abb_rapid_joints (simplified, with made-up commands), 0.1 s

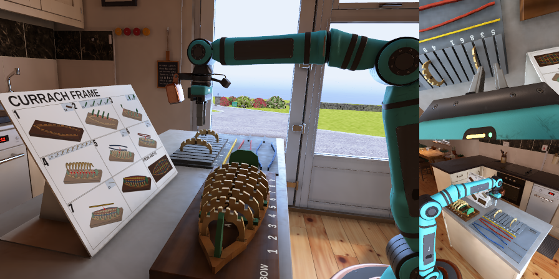R joints 9 10 83 0 87 -6, 750 -104 144, 0 1 -100, 5 100 1, 21. Camera 573 828 309, 15 -96 -23, -99 -16 3
MoveAbsJ [8.7,9.6,83.2,0.5,87.1,-6.0], v10, fine, tool0;
g_MoveTo 21.2;

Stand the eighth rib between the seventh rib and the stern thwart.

MoveAbsJ [11.4,12.2,82.7,0.2,84.9,-8.6], v300, fine, tool0;
